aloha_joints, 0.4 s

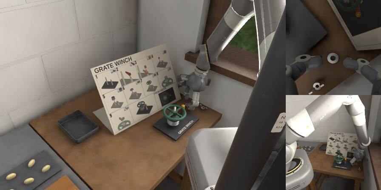R joints 12 50 12 102 -6 34 -15, 601 35 19, -1 19 -98, 100 0 -1, 40, tips 0 -32 158, 30 125 157, 0 30 160, -30 125 157. Torso joints 870. Base. Camera -267 336 726, 80 -7 -60, -7 -100 2
[0.207, 0.879, 0.217, 1.778, -0.100, 0.600, -0.268, 0.26, 0.000, -0.032, 0.158, 0.030, 0.125, 0.157, 0.000, 0.030, 0.160, -0.030, 0.125, 0.157, 0.870, 0.000, 0.000, 0.000]

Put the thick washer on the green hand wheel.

[0.206, 0.883, 0.217, 1.779, -0.097, 0.587, -0.264, 0.25, 0.000, -0.030, 0.158, 0.030, 0.124, 0.158, 0.000, 0.028, 0.160, -0.030, 0.124, 0.157, 0.870, 0.000, 0.000, 0.000]
